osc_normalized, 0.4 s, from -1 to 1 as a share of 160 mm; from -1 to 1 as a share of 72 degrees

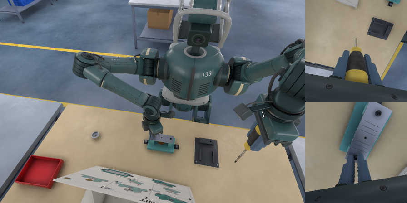R 329 -143 79, 0 0 -100, 80 60 0, 8. L 479 159 380, -1 0 -100, -100 -5 1, 29. Base. Camera 758 -59 790, -66 -13 -74, -18 98 -1

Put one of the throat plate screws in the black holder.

[-0.001, 0.003, 0.016, -0.002, 0.000, 0.661, 0.90, 0.000, 0.000, 0.000, 0.000, 0.000, 0.000, 1.00, 0.000, 0.000, 0.000]
